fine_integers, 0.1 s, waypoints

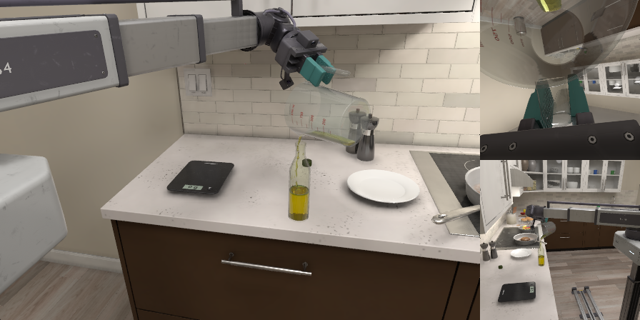R 581 -412 386, -56 -67 -49, 77 -64 0, 22. Base. Camera -173 -429 529, 88 24 -41, 25 -97 -4
58144,-41215,38555,21714,10194,-12664,2191,0,0,0

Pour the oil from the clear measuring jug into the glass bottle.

58128,-41220,38566,21740,10174,-12598,0,1,11,0
